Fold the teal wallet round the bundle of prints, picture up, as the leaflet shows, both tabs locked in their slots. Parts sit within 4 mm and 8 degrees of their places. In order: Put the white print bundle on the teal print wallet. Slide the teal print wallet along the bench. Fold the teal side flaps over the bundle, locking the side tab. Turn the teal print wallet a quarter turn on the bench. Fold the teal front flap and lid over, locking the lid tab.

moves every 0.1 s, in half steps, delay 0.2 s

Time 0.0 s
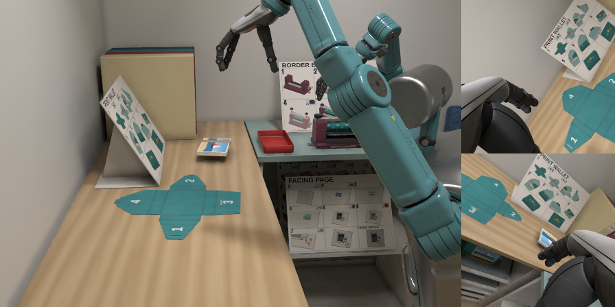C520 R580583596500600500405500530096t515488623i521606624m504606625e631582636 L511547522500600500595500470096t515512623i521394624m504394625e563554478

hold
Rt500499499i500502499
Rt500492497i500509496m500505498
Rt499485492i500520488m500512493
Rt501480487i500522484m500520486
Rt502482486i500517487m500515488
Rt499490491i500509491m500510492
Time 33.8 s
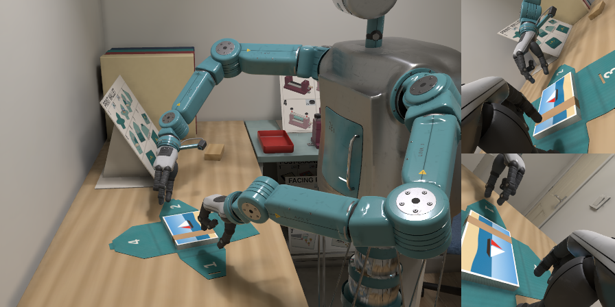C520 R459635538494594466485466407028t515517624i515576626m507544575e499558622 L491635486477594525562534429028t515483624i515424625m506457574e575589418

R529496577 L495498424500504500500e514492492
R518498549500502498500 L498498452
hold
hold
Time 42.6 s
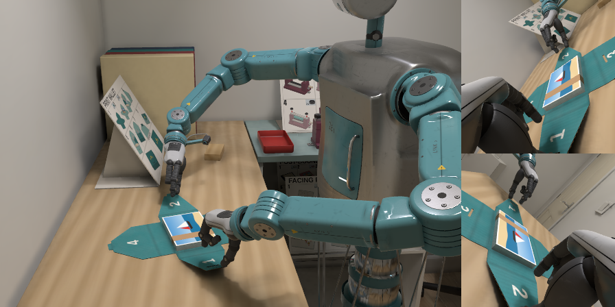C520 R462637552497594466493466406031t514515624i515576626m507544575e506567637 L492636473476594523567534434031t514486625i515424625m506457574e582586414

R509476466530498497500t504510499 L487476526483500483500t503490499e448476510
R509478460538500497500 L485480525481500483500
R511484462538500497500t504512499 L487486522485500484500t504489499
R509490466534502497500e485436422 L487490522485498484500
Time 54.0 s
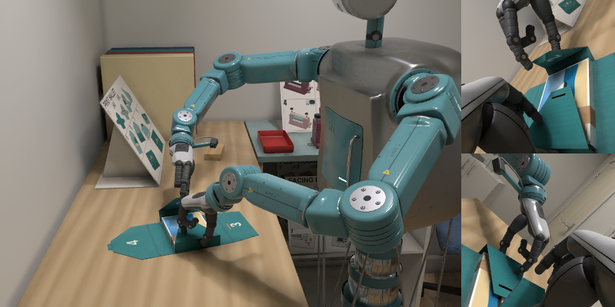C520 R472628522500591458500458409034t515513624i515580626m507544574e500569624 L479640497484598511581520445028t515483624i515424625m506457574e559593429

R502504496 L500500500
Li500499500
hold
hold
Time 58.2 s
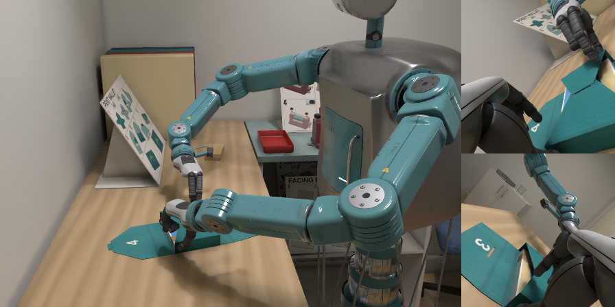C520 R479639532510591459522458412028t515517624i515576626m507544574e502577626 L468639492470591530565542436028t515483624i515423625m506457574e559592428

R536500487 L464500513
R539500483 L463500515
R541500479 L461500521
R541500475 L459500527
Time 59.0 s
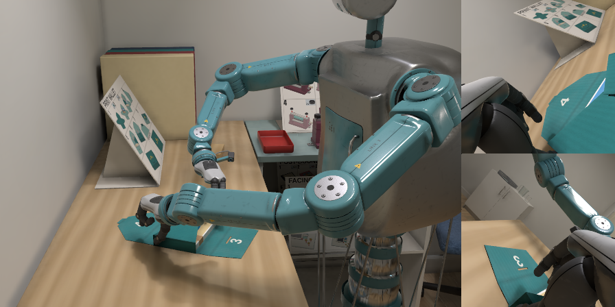C520 R494640524510591459522458412028t515517625i515576626m507544574e502576626 L453639501470591530564542436028t514483624i515423625m506457574e547594442

R521500457 L479500543
R515500457 L483500541498500502500t501499500
R511500462 L489502538
R507500466 L493500534
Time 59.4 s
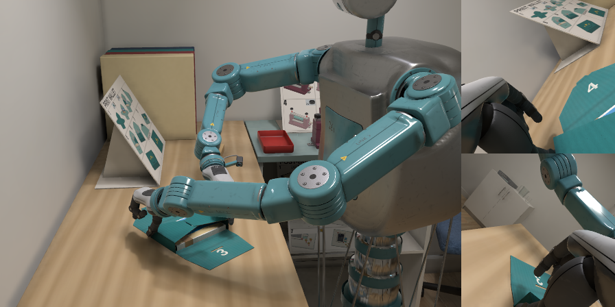C520 R500640514510591459522458412028t515517625i515576626m507544574e499576619 L447639510470591530564542436028t516483625i515423625m506457574e541593451

R503498472 L497500528
R499498478 L499498522
R504490488 L494490512t500501500
R510478498 L490478502
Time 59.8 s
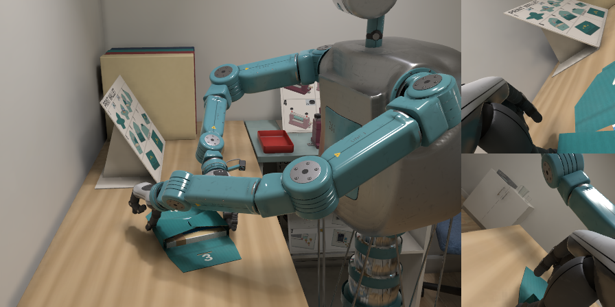C520 R501640508510591459522458412027t516518625i515576626m507544574e498576612 L446639517470591530564542436027t516482625i515423625m506457574e538593456

R510464504t499500500 L492464496
R502456508 L498456492
R477466529502504500500t500499500 L515466461498500498500
R450482554504508500500 L535484427498500496500e529482425
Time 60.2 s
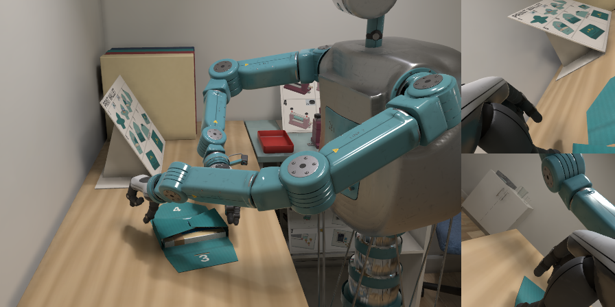C520 R502634507509591459522458412027t515518625i515576626m507544574e497572611 L445634518470591530564542436027t516482625i515423625m506457574e537590457

R436494566506510500500 L549494412496500496500
R434496570506512500500 L557496416496500494500
R434498572506512500500 L563498424496500494500
R437500574508512502500 L568500434496502494500
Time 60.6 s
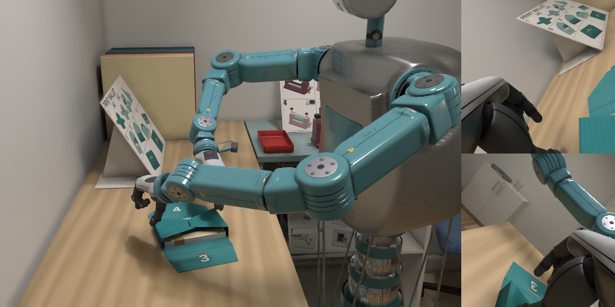C520 R492630518507592461516461410028t515517625i515576626m507544574e498566619 L452630503471592527565539435028t516482625i515423625m506457574e542586443

R439500574508512502500 L572500445498502494500
R441502574506512500500 L576500453498500496500
R441506574502516500500 L581506461e566484444
R443512576502518500500 L585514467
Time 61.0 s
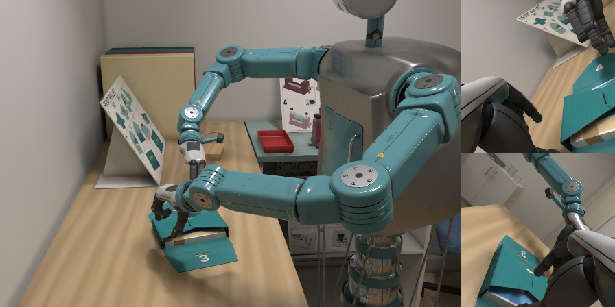C520 R478630534503594465508465407028t515517625i515576626m507544574e502564629 L467630489475594525566535434028t516483625i515423625m506457574e554584428

R445520578502520500500 L589520469
R449522574500520500500 L589522471
R466516547500514500500 L559514482
R487506518 L522506493
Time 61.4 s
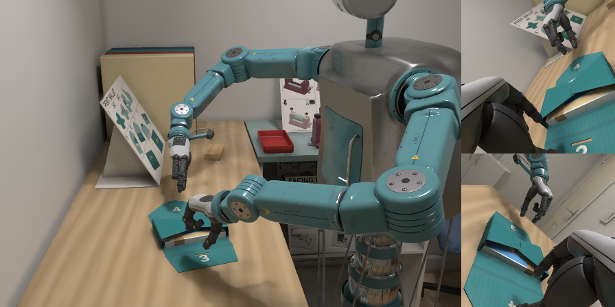C520 R466633551499594466495466406028t515517625i515576626m507544574e506565638 L485633482475594524567535434028t516483625i515423625m506457574e570582417

hold
hold
R504526498 L500526502
R506550496 L500550502500502498500
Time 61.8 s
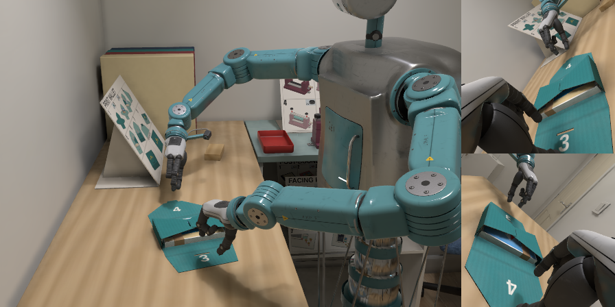C520 R463634555497594466491466406028t515517625i515576626m507544574e508567640 L490634480475594524567535434028t516483625i515423625m506457574e576582414

R504546494 L498548504
R502526492 L496526506
R502510492 L496512508
R502506490 L494506508
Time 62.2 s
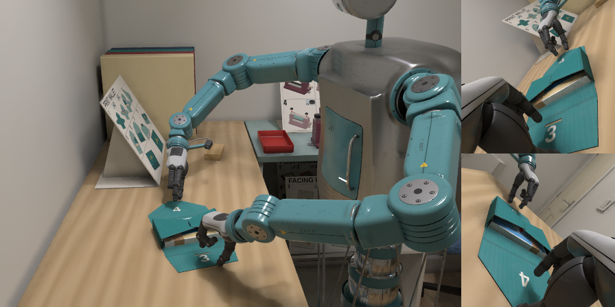C520 R464642554497594466492466406028t515517624i515576626m507544574e507571639 L490642481476594525566534433028t516482625i515423625m506457574e575585416

R502508486 L492506510
R502506486 L492506510
R504506490 L496504508
R504504494t501501500 L498504506
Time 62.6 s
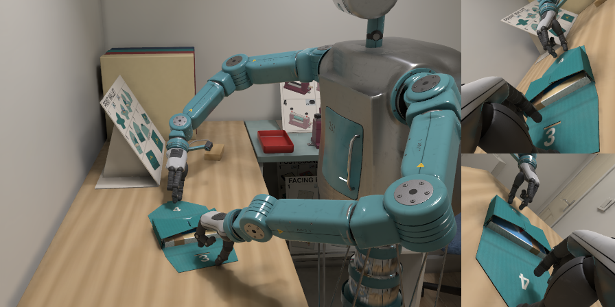C520 R464642552497594467491466406028t515517624i515576626m507544574e507572637 L489642482476594524566534433028t515483625i515423625m506457574e574586417

R504502496 L498500504
R502496496498500500500t502503500 L498498504t501497499
R502492496t502504500 L500494502
R502486496t503505500 L500490502500500502500t501496499e498492498
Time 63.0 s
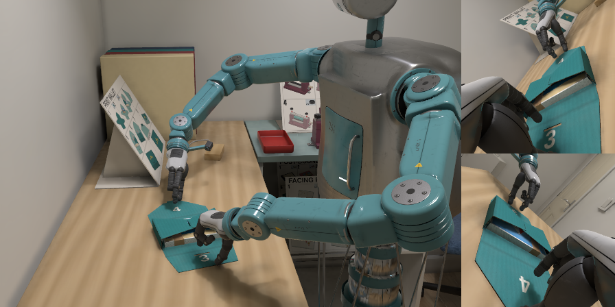C520 R464642552497594467491467406031t514515624i515576626m507544574e506571637 L489642483477594524566533433030t514485625i515423625m506457574e573586417

R502482496 L500486502e498488496
R502480496t503506500 L498484504t502495500
R504478494t503507500 L498484504t502494500
R504474492 L498482506
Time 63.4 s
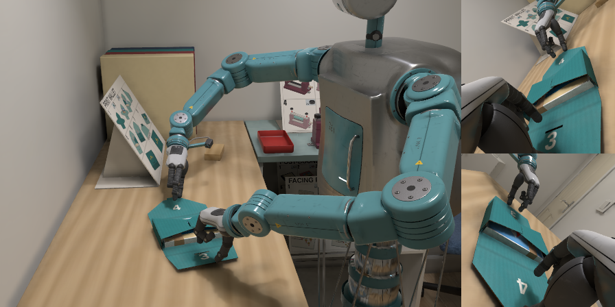C520 R464639551497594466491466406031t514514625i515576626m507544574e506570637 L489640483476594524566534433031t514486624i515423625m506457574e573584416

R506472490500500500500t503508499 L496480508t502493500
R505470484504500500500t503509499 L494478512498500498500t503492500
R507470474518500497500t504510499 L493480518490500488500
R511470462530498495500t504510499 L489482522483500481500t504490499
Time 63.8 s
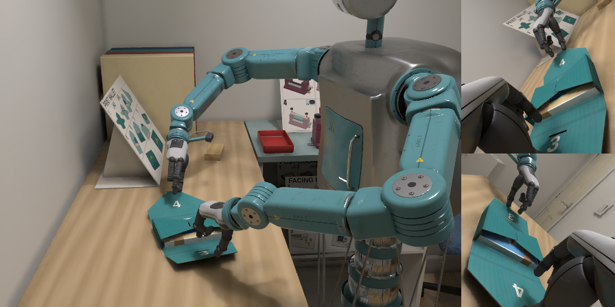C520 R464634550496594467491467406031t514514625i515576626m507544574e506566638 L488636484476594523566533433031t514486624i515423625m506457574e572583416

R512472456536498495500t504511499 L485486525479500477500
R512478456538500495500t505512499 L485488527479500477500t505488499
R511486464534502497500 L487490526481498481500t505487499
R507492472526502497500t505513499e494454436 L489492520483498485500t505488499
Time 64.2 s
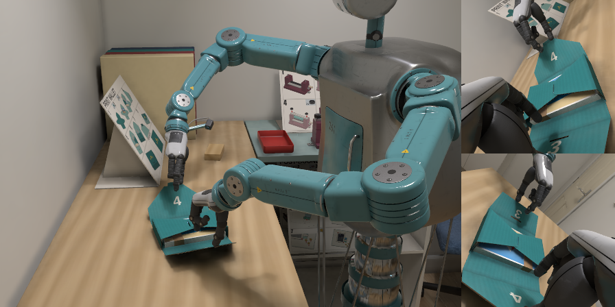C520 R466628544499599488492488401031t514514624i515576626m507544574e501550627 L487633487490599510569515429032t513487624i515423625m506457574e564580419

R504490486t505513498e497484470 L494490508490500490500t505488499
R498492506t505512498e502502512 L500492494500500498500
R490512544484500501500e509548572 L505508470512500510500e512502492
R483536575470500503500t502505499e520594617 L508526450523500521500e567520464
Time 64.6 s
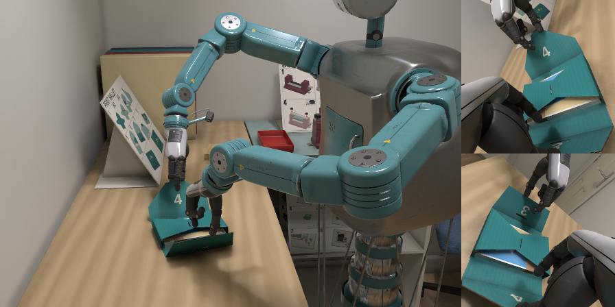C520 R467625540500600504491504400025t517520624i515576626m507544574e499539614 L486630490499600500570501429024t517479624i515423625m506457574e556576424

R479562579462500503500t501501500e530624613 L512542448527498527500t500498499
R482576563464500503500t499498501 L515550457525498527500t499501500
R489554534478502503500t497493502 L507534474515500518500t498504500
R494520514t496492501 L502514490t497507501
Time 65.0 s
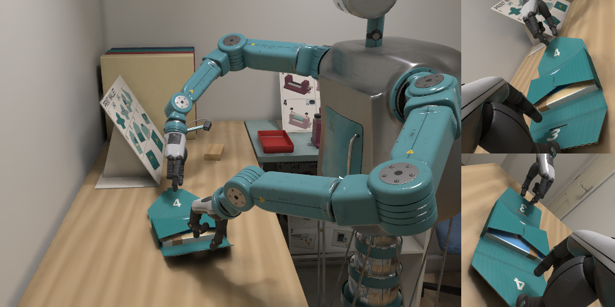C520 R464634553499599483492483402019t519526623i515576626m507544574e503555632 L487636481485598516569522431019t519474623i515423625m506457574e567580418

R498500502498500500500 Lt498507501
Lt498505501
hold
R498504498498500500500t500499500
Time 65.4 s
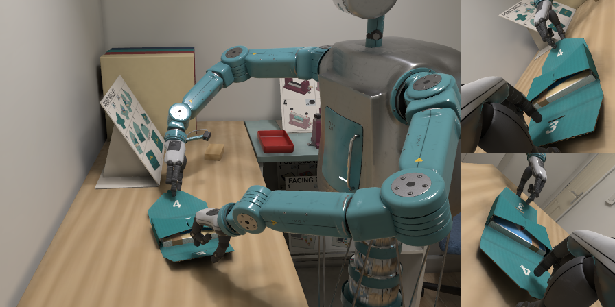C520 R463638556498597476491476403027t515519624i515576626m507544574e506565637 L488639479479596520567529432026t516481624i515423625m506457574e572583416

R482514495492502500500
R466524493488504500500
R474524487502504500500
R489518480522502499500 L498500502502500500500
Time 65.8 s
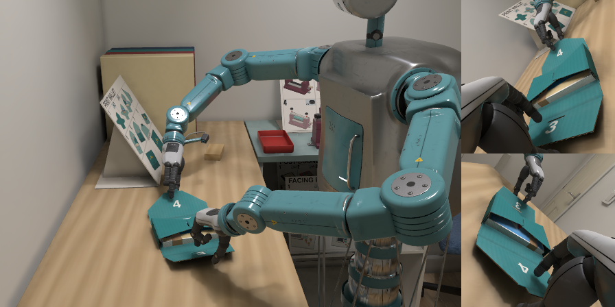C520 R460640555498596473491473404027t515518624i515576626m507544574e506568637 L488639479480596520567529432028t515483625i515423625m506457574e572583416

R499510478534500497500 L494504506510502508500
R501510484536500497500 L488510512517504515500
R500510490532502497500 L485512521512502514500
R500512494526502497500 L487506528
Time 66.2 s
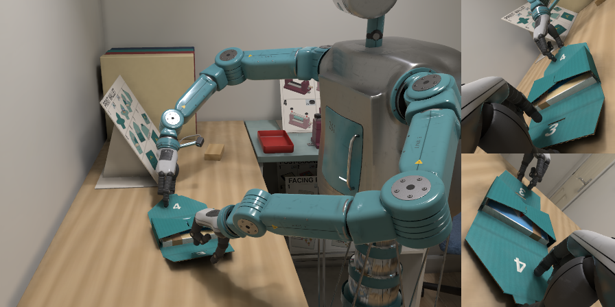C520 R458644552499599488489488401029t515516624i515576626m507544574e501566628 L487640480477594525565534432028t515483625i515423625m506457574e572584417

L489482528502500502500
R502508500506500500500i500501500 L489460526502500502500
Rt501502500 L487452530e476474499
Rt501503500 L481452539e468472505
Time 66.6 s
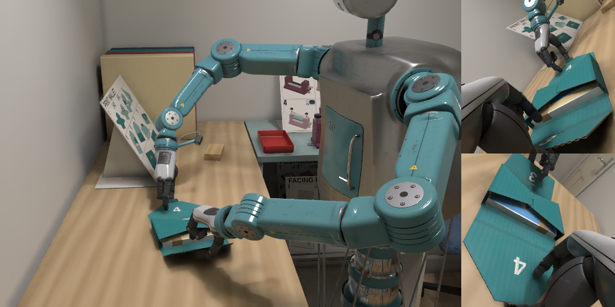C520 R458644551500600502488502401029t515516624i515576625m507544574e498558619 L484638486472592529563540434028t515483625i515423625m506457574e571588419

R500508502 L478460547e462482513
L476470555e459492521
L472484559498498496500
Rt501503500i500502500 L470496557494492494500t501498499
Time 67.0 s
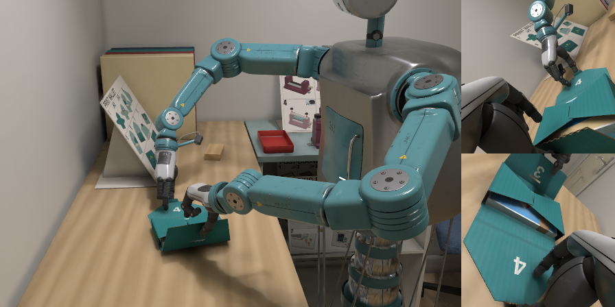C520 R458644551500600502488502401028t515516624i515576625m507544574e498558619 L480629495472592529563540434029t515484625i515423625m506457574e565583420

L472508553492482492500
L472518545492474490500
L473522533494470492500
L477522525494468492500
